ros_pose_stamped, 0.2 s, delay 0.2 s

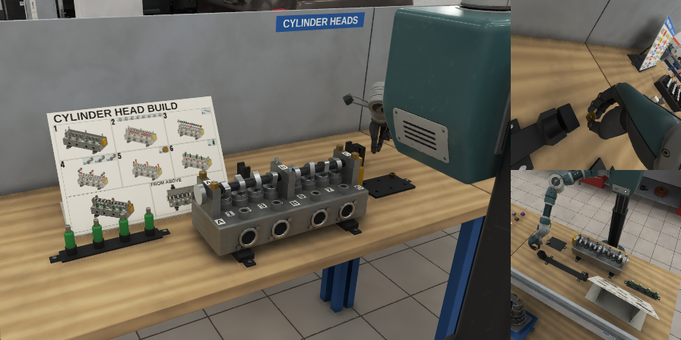R 664 -423 61, 1 1 -100, 57 -82 0, 8, tips 14 33 124, 25 58 126, 6 54 125, -9 40 60, -21 40 54. Base. Camera -424 635 640, 79 -45 -42, -48 -88 3
pose: {position: {x: 0.6638, y: -0.4231, z: 0.0614}, orientation: {x: -0.955, y: -0.296, z: -0.008, w: 0.002}}
gripper: {position: 0.0084}
thumb: {thumb_x: 0.0138, thumb_y: 0.0329, thumb_z: 0.1244}
index: {index_x: 0.0247, index_y: 0.0581, index_z: 0.1259}
middle: {middle_x: 0.0056, middle_y: 0.0545, middle_z: 0.1250}
ring: {ring_x: -0.0094, ring_y: 0.0404, ring_z: 0.0595}
little: {little_x: -0.0211, little_y: 0.0400, little_z: 0.0541}
base: {forward: 0.0000, left: 0.0000, turn_left: 0.000}

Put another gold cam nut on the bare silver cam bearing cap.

pose: {position: {x: 0.6411, y: -0.3769, z: 0.1434}, orientation: {x: -0.925, y: -0.379, z: -0.009, w: 0.002}}
gripper: {position: 0.0000}
thumb: {thumb_x: 0.0178, thumb_y: 0.0459, thumb_z: 0.1204}
index: {index_x: 0.0227, index_y: 0.0491, index_z: 0.1229}
middle: {middle_x: 0.0056, middle_y: 0.0518, middle_z: 0.1235}
ring: {ring_x: -0.0104, ring_y: 0.0415, ring_z: 0.0563}
little: {little_x: -0.0212, little_y: 0.0413, little_z: 0.0511}
base: {forward: 0.0000, left: 0.0001, turn_left: 0.000}
